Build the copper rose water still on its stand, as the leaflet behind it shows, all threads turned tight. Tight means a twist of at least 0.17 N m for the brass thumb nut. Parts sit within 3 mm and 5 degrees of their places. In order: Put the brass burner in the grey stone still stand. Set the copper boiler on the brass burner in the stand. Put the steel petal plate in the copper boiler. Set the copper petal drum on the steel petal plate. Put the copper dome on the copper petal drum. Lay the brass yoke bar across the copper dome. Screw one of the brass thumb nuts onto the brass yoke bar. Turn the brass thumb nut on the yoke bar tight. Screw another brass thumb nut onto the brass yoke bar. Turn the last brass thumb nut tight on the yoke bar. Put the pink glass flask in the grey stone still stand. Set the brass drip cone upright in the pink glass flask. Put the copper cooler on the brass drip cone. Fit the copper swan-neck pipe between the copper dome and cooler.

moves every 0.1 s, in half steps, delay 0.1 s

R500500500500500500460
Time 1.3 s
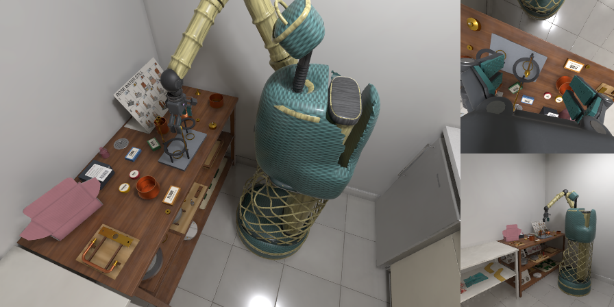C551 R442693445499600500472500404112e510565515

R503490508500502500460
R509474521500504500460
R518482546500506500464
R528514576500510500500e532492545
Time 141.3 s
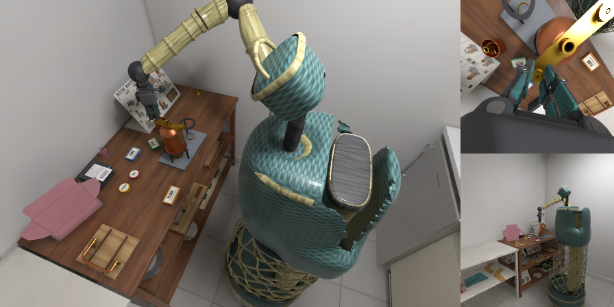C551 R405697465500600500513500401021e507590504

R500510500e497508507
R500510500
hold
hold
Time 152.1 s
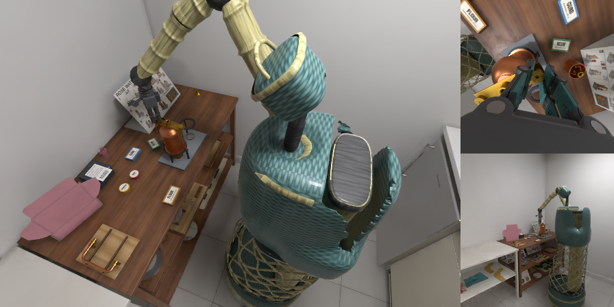C551 R406701465500600500460500592023e494563452

hold
R501498498500474500500
R501500498500432500500
R500500500499406502500e523518578
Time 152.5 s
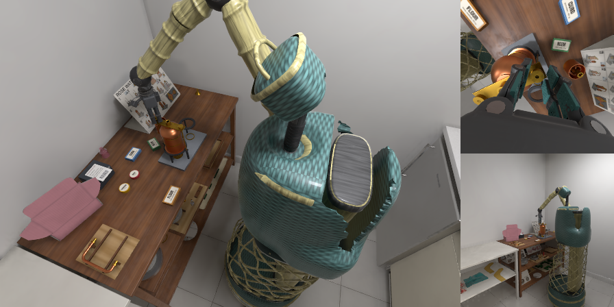C551 R405701465500600500453500588032e494563454

R499500502499396502500
R500498500500394500500e523532589
R500500496498396499500
R499500497498396499500
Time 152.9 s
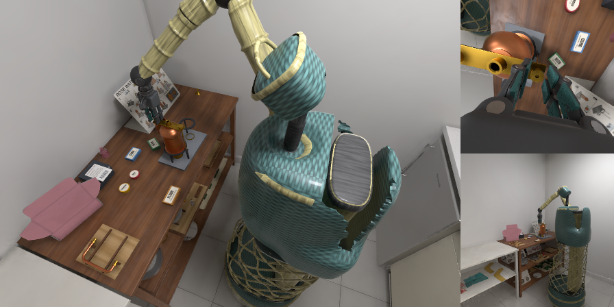C551 R406701465500600500403500523032e500570475

R499500502500396500500e518542578
R500500500500396500500
R500500500498396499500e517548571
R501500498498396499500
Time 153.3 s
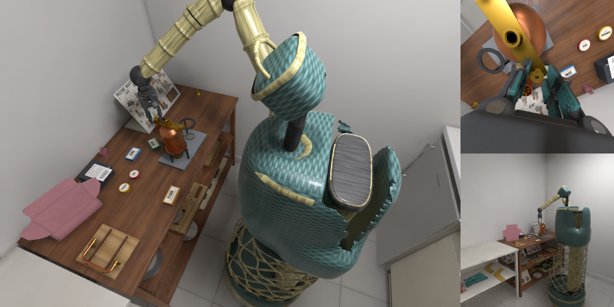C551 R405701465500600500410500456032e503577487

R501500498500394500500e512550561
R501500498500394500500
R500500500497396501500e510548551
R498500499498396499500e507548546
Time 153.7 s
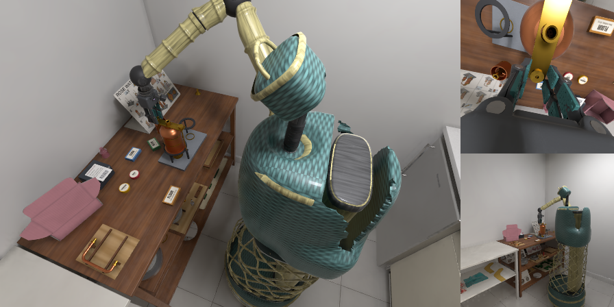C551 R406701465500600500468500405032e506587500

R501500498500396500500
R501500498500396500500e505544536
R501498498500394500500
R498500499500394500500e502542533
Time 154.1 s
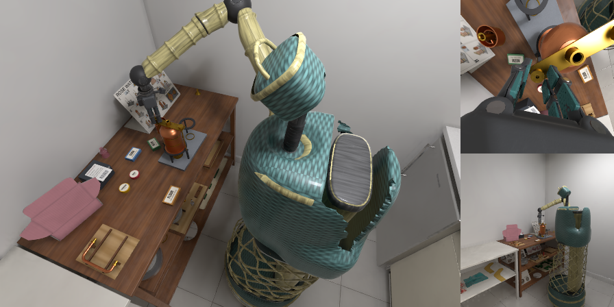C551 R406701465500600500544500410032e507597509

R498500499498394499500
R501502498498396499500e502538527
R501500498499396502500
R501500498500394500500e502536522
